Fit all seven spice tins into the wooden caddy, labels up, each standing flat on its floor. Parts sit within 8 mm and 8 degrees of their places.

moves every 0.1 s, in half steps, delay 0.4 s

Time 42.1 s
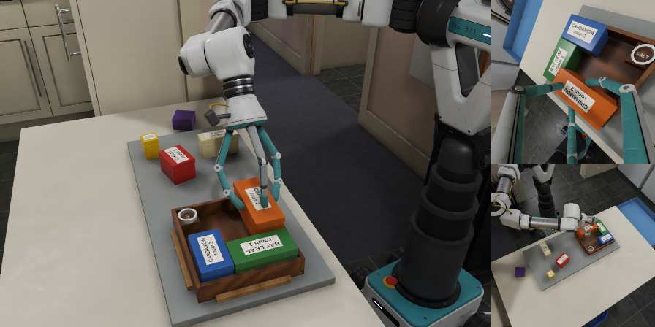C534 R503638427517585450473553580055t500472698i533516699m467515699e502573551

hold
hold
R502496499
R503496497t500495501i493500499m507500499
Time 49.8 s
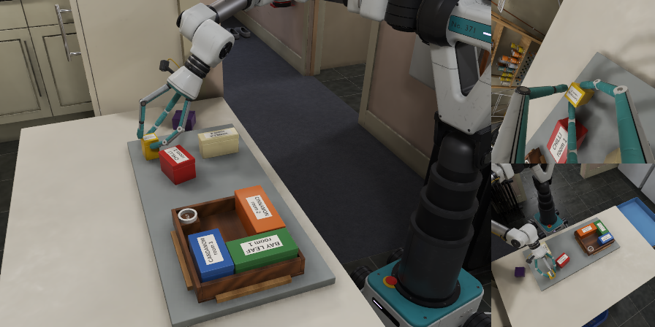C534 R435645500440574470567567532034t500481697i523510699m476510699e525571596

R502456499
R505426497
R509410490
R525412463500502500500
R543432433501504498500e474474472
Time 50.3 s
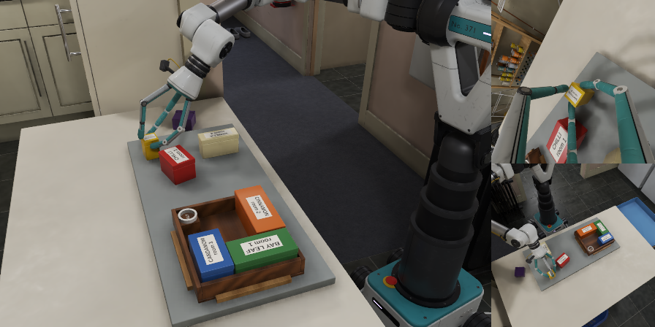C534 R435644501440574470567567533032t500483697i523510699m476510699e525571596

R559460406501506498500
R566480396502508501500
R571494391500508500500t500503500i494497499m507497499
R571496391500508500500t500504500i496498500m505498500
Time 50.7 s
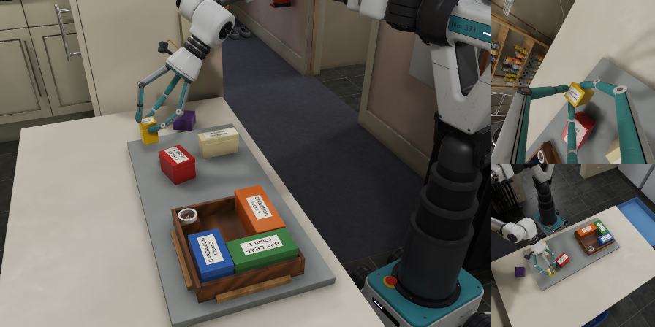C534 R436631499440574470567567532032t500483697i523509699m476510699e525569596

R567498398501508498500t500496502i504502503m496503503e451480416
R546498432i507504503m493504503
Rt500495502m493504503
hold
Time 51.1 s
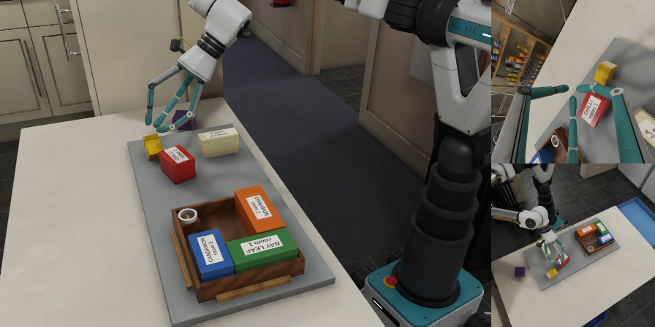C534 R446626482439574473568567530017t500483697i512507696m488507696e518564586

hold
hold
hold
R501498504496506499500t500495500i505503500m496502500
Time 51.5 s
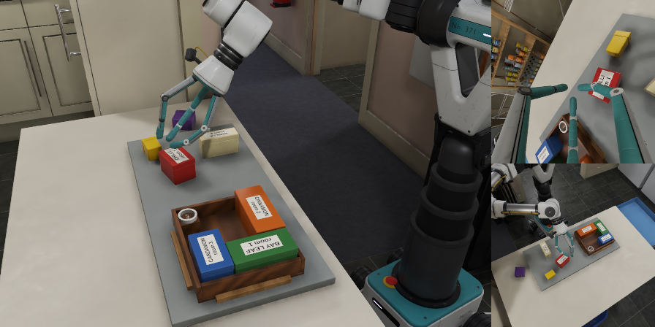C534 R455626469439575476570566527026t500480699i516509699m483510699e511561574

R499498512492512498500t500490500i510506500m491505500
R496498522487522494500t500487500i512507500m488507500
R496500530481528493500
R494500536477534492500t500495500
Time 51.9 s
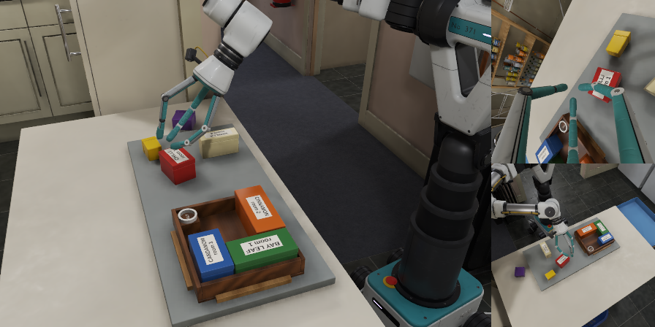C534 R455626469439575475570566527027t500480700i517510699m483510700e511561574

R491500539475536491500
R491498539475538491500
R491500539475538491500
R491500539475538493500
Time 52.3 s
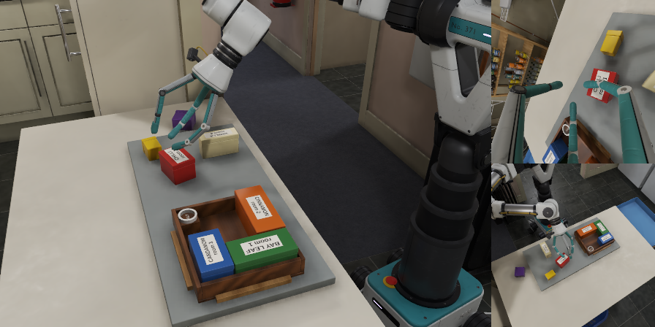C534 R454626472438575477574565515053t500467700i528516699m471517700e512562577

R491500539475538493500
R491500539475538493500
R491500539475538493500
R491500541473538493500e520506526
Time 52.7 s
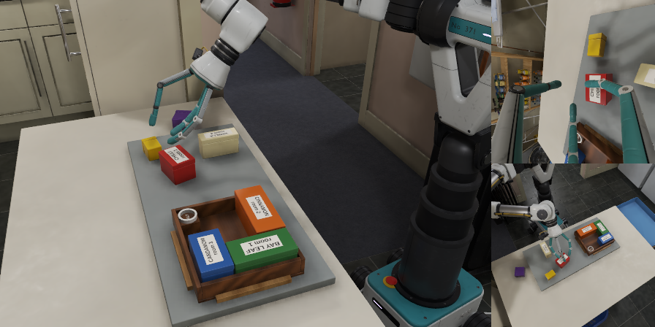C534 R452627480438575479578561488056t500466700i530517699m470517700e514565581

R491500541472538494500e520502524
R491500541474538495500e520504526
R491500539474538495500
R491500539474538495500
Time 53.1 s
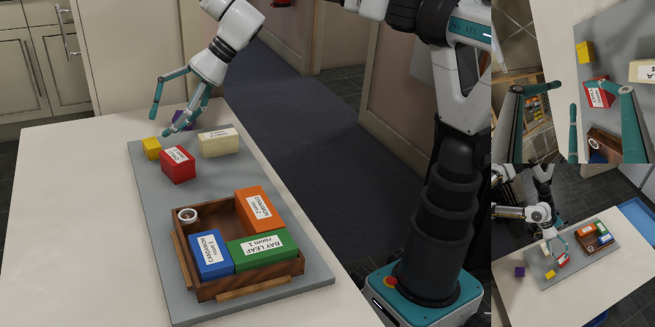C534 R449628487437575482575554461056t500466700i530517699m470517700e517567586

R491500539474538495500
R492500537474536495500
R492498535476534496500
R494498529478530496500
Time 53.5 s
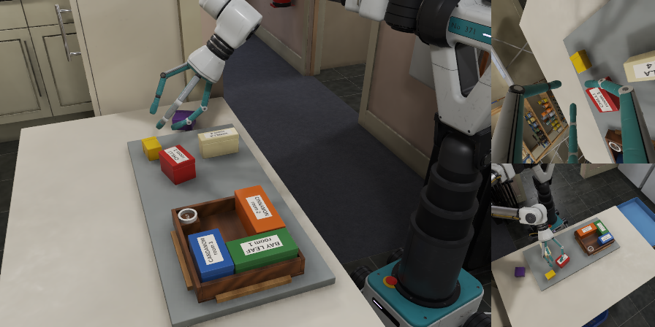C534 R447628494435575485564543437056t500466700i530517699m470517700e520567590

R495500526482524497500
R497500518488518499500
R499498512492512500500
hold
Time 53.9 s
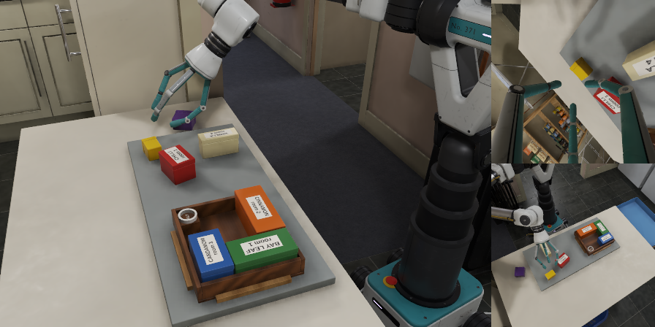C534 R445628501435575488549529418056t500466700i530517699m470517700e523569594

hold
hold
hold
hold
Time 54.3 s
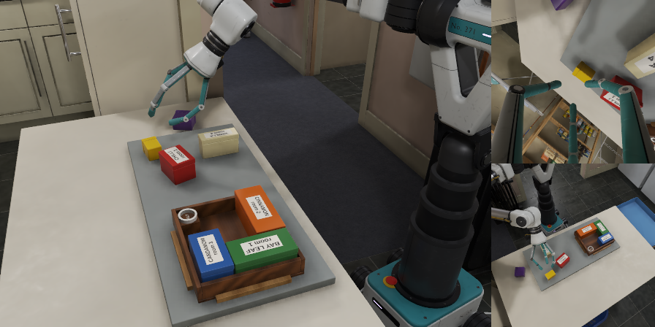C534 R444629505434575489539521410056t500466700i530517699m470517700e525569596

R500500500502500494500
R496506499502500486500
R488512497503500474500
R485518496505500466500
R483520495507500460500
R481524495505500458500
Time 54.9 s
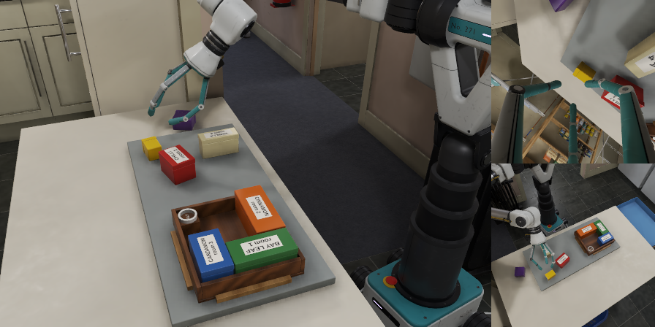C534 R444629506434575489538520410056t500466700i530517699m470517700e525569596

R480524497506500456500
R478526496506500454500e455496431
R478526496508500455500
R478526496508500457500
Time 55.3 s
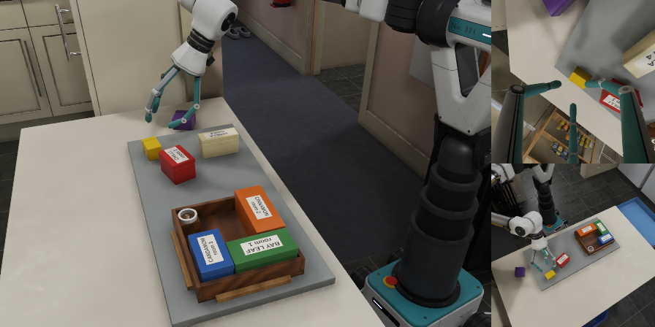C534 R442633505450586492541515410056t500466700i530517699m470517700e520569590

R482524497506500462500
R484524498505502466500
R490528497503502476500
R495536496502500484500
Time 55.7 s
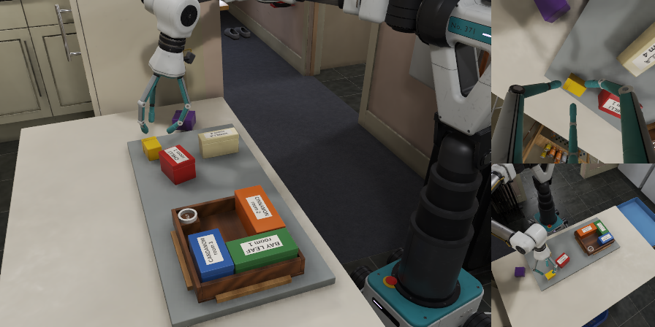C534 R439639505475597496544507411056t500466700i530517699m470517700e513568579

R498536499502500492500
R502530501
hold
R504506499
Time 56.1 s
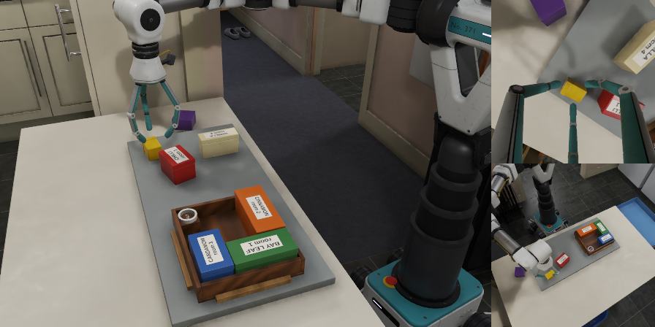C534 R438644505497600499545500411056t500466700i530517699m470517700e506570566

hold
R502498499
hold
hold
